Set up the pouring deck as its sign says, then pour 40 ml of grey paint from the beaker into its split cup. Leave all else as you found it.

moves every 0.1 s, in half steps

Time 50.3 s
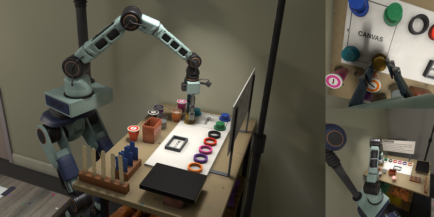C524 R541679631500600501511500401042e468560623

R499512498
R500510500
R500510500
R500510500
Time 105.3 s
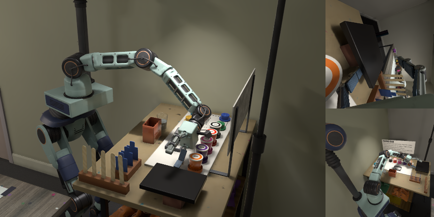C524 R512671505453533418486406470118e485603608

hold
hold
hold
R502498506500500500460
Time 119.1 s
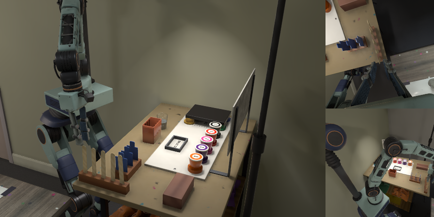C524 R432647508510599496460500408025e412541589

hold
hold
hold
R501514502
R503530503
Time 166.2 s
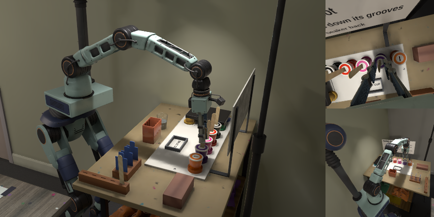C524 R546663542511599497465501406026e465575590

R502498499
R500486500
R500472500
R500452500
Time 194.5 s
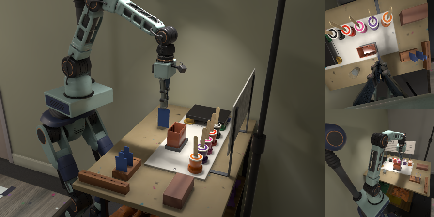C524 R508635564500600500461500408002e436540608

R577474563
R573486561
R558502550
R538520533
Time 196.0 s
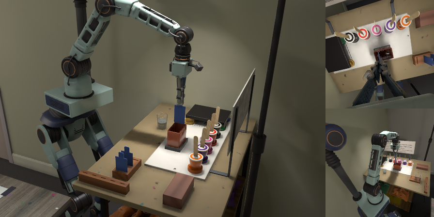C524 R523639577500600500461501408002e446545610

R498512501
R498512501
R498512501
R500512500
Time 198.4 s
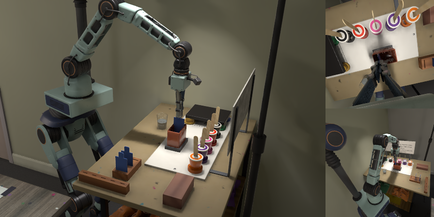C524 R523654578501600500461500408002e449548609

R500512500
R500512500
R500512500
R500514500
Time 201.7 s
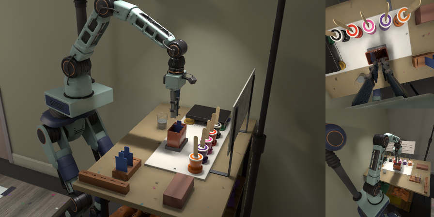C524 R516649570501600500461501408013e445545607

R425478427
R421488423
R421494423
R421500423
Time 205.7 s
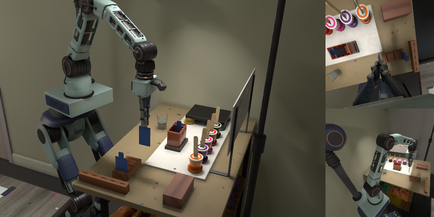C524 R489645542500600500460500408002e431541599

R576464572
R579464572
R581466573
R581470573
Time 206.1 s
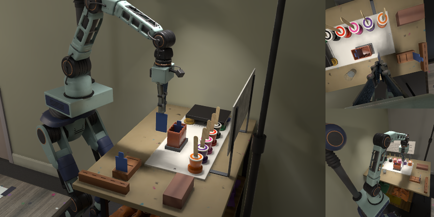C524 R506637558500600500461500408002e436541605

R575476570
R570482564
R555494550
R539508537
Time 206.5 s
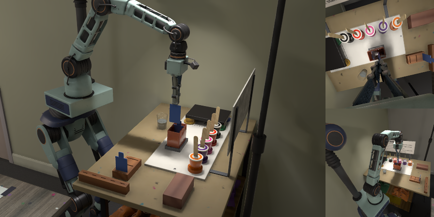C524 R519635571500600500461500408002e442543608

R524520522
R509524508
R500518500
hold
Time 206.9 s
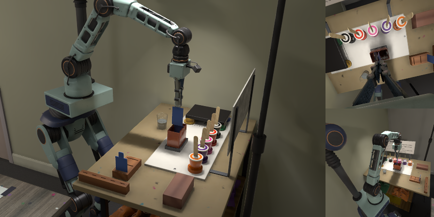C524 R521639573500600501461501408002e445545608

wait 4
R500502500
R501506502
R501512502
R501512502
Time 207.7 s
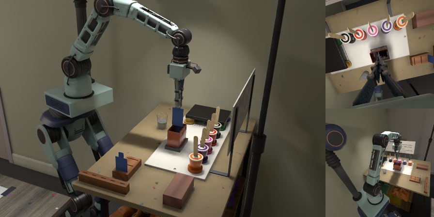C524 R521640573500600501461501408002e445545608

R500512500
R500512500
R500512500
R500512500
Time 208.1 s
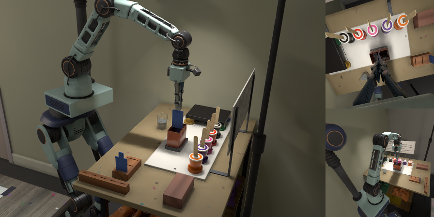C524 R521642573500600500461501408002e446545608

R500512500
R500512500
R500512500
R500512500
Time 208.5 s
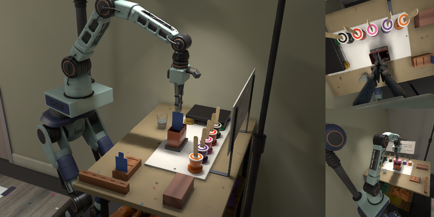C524 R521645573500600500461500408002e446546608

R500514500
R500514500
R500512500
R500512500
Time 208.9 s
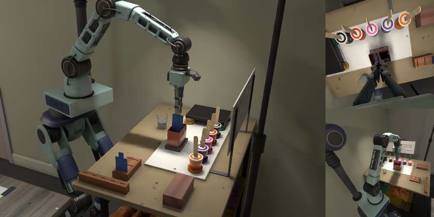C524 R521647573500600500461501408002e447546607

R500514500
R501514502
R501512502
R500512500
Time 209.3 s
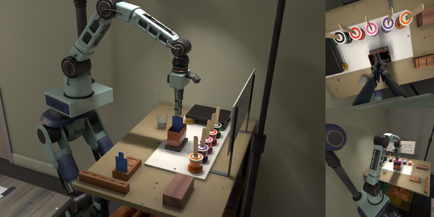C524 R521650573500600500461500408002e448547607

R500512500
R500514500
R500514500
R498512501
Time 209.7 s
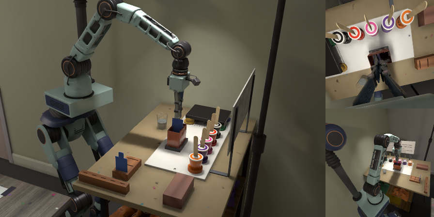C524 R521653573500600500461500408002e448548606

R498512501
R501512502
R501512502
R501512502
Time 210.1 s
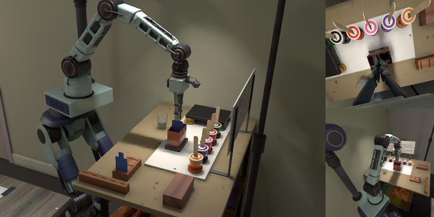C524 R521655573500600500460500408002e449548606

R500514500
R500514500
R500514500
R500512500
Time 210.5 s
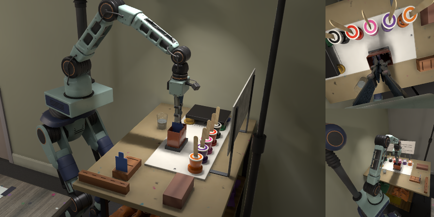C524 R521658573500600500460500408002e450549606

R501512502
R500512503
R500514503
R500514500
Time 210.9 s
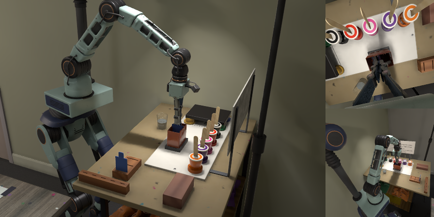C524 R521660573500600500460500408002e451550605

R501514502
R501512502
R501512502
R501514502
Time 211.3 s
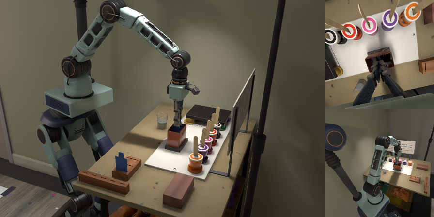C524 R521662573500600500460500408002e451550605

R500512503
hold
hold
R502500499500500500500
hold
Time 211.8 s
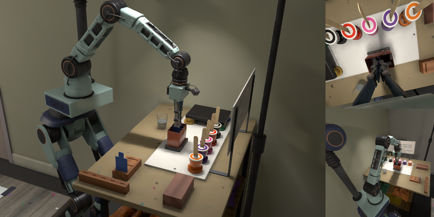C524 R521663573500600500460500408002e452551605

hold
hold
R500502500500500500510
R500502500500500500507
R500500500
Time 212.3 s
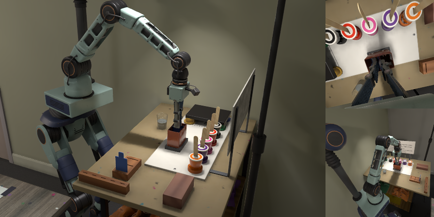C524 R521663573500600500460500408013e452551605

hold
hold
R501494502
R500486503502500499500
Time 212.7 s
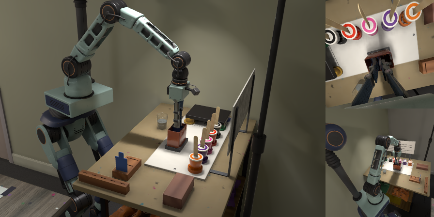C524 R522662573500600500460500408013e452551605

R498472501
R496456498
R486448483
R466452463
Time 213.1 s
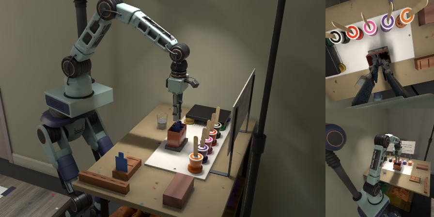C524 R520654572501600501461501408013e448548606

R447462443
R435474432
R428482427
R425488424
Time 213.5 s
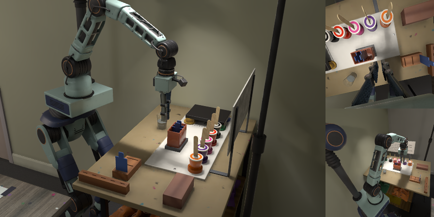C524 R505647556501600501460501408013e440544603

R425494424
R427500423
R427502423
R428504425
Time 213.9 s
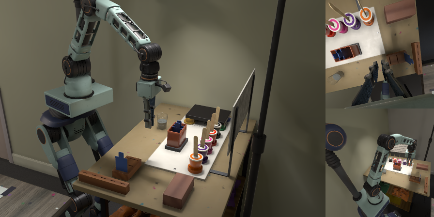C524 R489647539501600501460501408013e433543598

R428510425
R428514425
R429520426
R432524429
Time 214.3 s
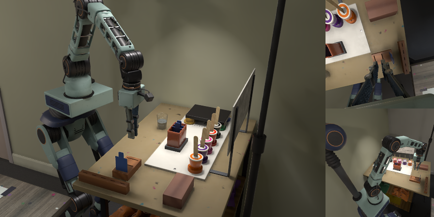C524 R474651523501600501460501408013e429545591

R441534440
R456542454
R474548472
R488548489
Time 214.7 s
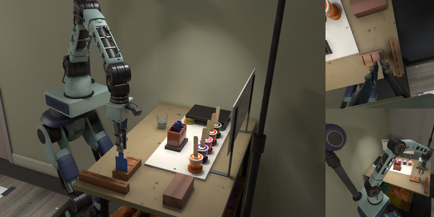C524 R466659515501600501460501408013e428549583

R497542500
R501530502
R500516500
R500506500
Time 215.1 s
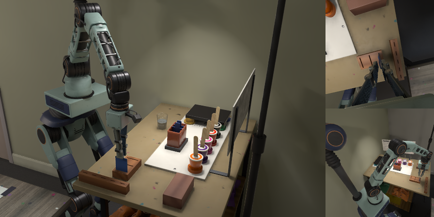C524 R466666515501600500460501408013e429552581

R500500500
hold
hold
R500500500500500500487
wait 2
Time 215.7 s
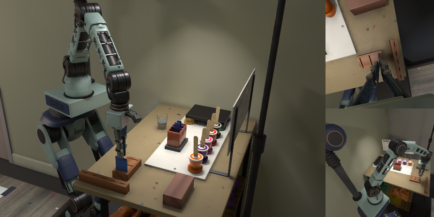C524 R466666515501600500460501408002e429551581

hold
R500496500
R500486500
R501474502
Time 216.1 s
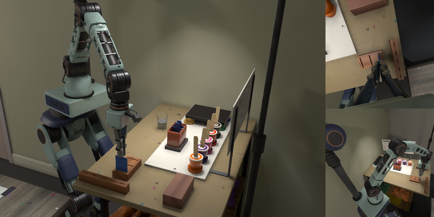C524 R466664515501600500460501408002e429551581

R504462502
R511456509
R529454528
R547454546
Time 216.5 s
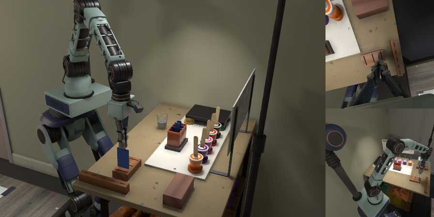C524 R468656517501600500460501408002e428548585

R562456560
R567458567
R572460570
R572464570
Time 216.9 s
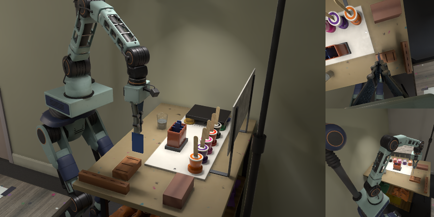C524 R482646531501600500460500408002e431544594

R574466571
R571468571
R572468570
R572470570
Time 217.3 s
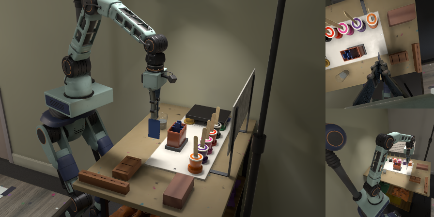C524 R498639547501600500460500408002e435542601

R574474571
R572480570
R566486565
R557492554
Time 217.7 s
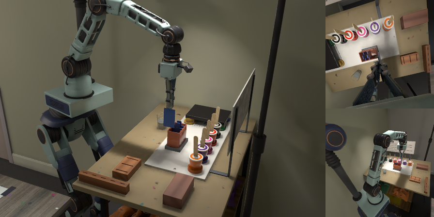C524 R513634562500600500460500408002e440543605

R539506537
R525518523
R511522509
R503518503
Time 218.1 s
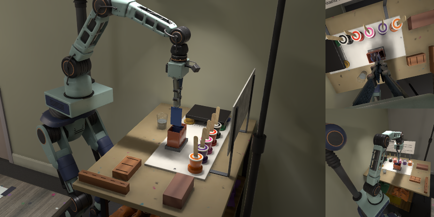C524 R519637568500600501460501408002e444545606

R497510500
R499504498
hold
hold
hold
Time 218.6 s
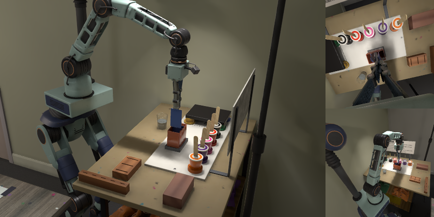C524 R519638568501600501460501408002e444545606

hold
R500504500
R499510498
R499512498
R499512498
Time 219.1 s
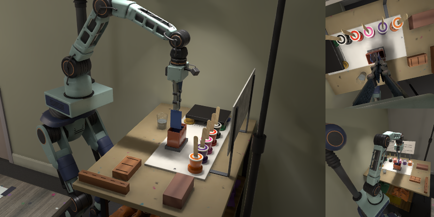C524 R519640567501600501460501408002e444545606

R500512500
R500512500
R500512500
R500512500
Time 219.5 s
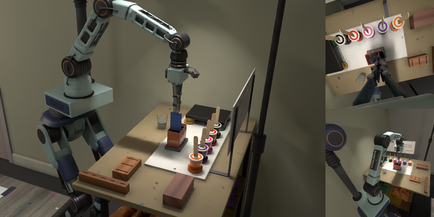C524 R519643567501600501460501408002e445546605

R500512500
R500512500
R500512500
R500512500
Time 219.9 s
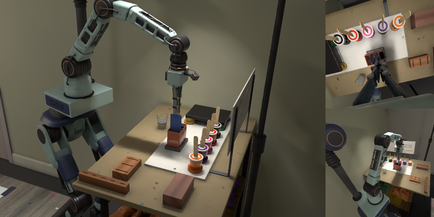C524 R519645567501600501460501408002e445546605

R500512500
R500512500
R500514500
R500514500
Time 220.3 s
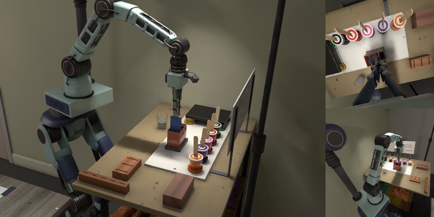C524 R519648567501600501460501408002e446547605

R500512500
R500512500
R500512500
R500512500
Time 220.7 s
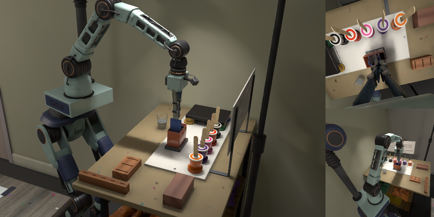C524 R519650567501600501460501408002e447547604

R500512500
R500512500
R500512500
R500512500
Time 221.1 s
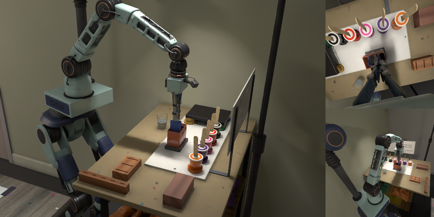C524 R519653567501600501460501408002e447548604

R500514500
R500514500
R500514500
R500512500
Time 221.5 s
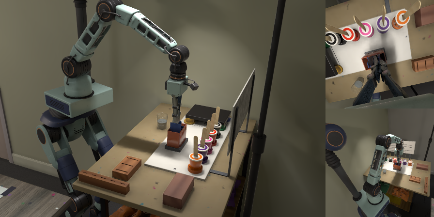C524 R519655567501600501460501408002e448549603

R500512500
R500512500
R500512500
R500512500
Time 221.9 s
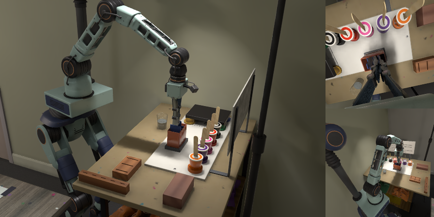C524 R519658567501600501460501408002e449549603

R500512500
R500512500
R500512500
R500512500
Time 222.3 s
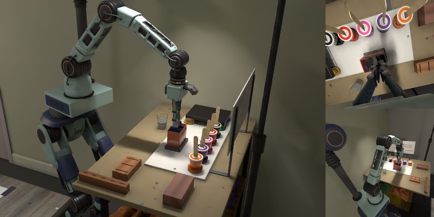C524 R519660567501600501460501408002e450550602

R500514500
R500514500
R500514500
R500512500
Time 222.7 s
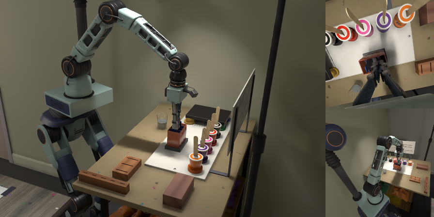C524 R519663567501600501460501408002e450551602

hold
hold
R502502499
hold
hold
